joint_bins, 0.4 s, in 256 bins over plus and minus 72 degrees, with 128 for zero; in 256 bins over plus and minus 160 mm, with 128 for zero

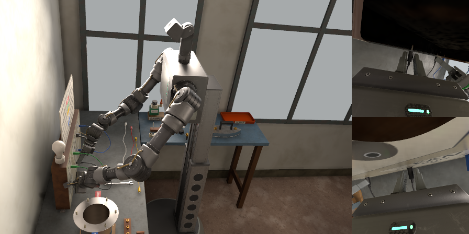R joints 31 1 -48 62 -20 -51 72, 599 16 86, 46 25 -86, 0 -96 -28, 22. L joints 41 33 -68 62 -31 5 103, 599 202 83, 38 -60 -71, -1 -77 64, 17. Torso joints 942. Base. Camera 400 1463 1317, -20 -83 -52, -98 16 12

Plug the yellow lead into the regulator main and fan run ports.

128 128 129 129 127 127 128 50 128 130 126 131 129 128 130 50 128 128 128 128
